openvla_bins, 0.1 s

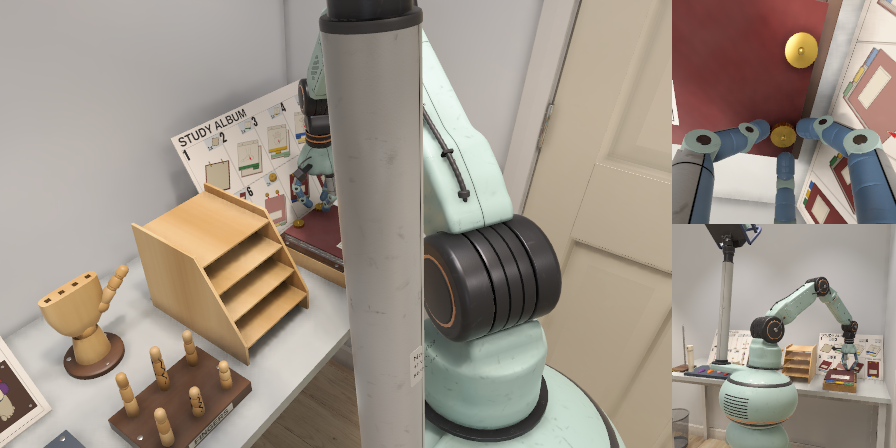R -37 -52 1169, -2 81 59, -57 -49 66, 30, tips 0 -24 147, 21 10 146, -19 13 146. Base. Camera 1482, 1 -81 -59

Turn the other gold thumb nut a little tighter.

121 132 119 129 102 109 68 128 128 128 128 128 128 128 128 128 128 128 128
